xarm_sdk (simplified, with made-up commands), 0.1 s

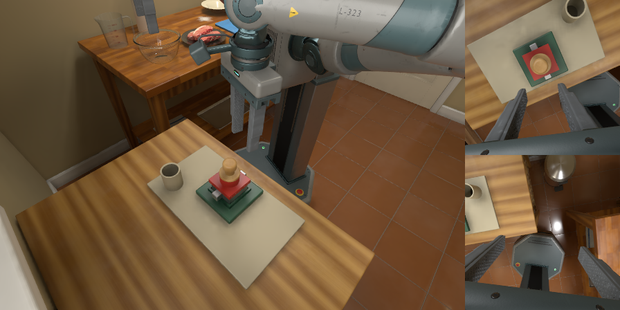R 521 27 1220, 0 0 -100, 0 -100 0, 128. L 432 413 1090, 1 -1 -100, 3 -100 1, 54. Camera 630 748 1447, -31 -61 -73, -90 44 1
right.set_servo_cartesian([520.9, 26.9, 1219.6, 179.9, 0.1, 0.0])
right.set_gripper_position(850)
left.set_servo_cartesian([432.1, 413.4, 1089.9, 179.6, -0.4, 1.8])
left.set_gripper_position(360)

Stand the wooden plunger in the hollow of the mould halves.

right.set_servo_cartesian([521.6, 27.0, 1219.1, 180.0, 0.1, 0.0])
left.set_servo_cartesian([427.5, 413.4, 1106.3, 180.1, 0.1, 1.8])
